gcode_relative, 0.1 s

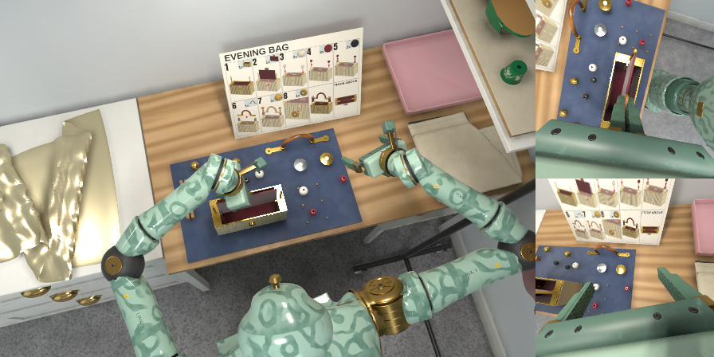R 462 -398 247, 61 8 -79, 12 -99 0, 110. L 480 -64 228, -6 -27 -96, -98 17 1, 3. Base. Camera 148 23 1386, 29 -13 -95, -40 -92 0

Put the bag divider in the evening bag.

T2 G91 G1 X-0.2 Y0.1 Z-4.5 A0.0 B0.0 C0.0 S0.0
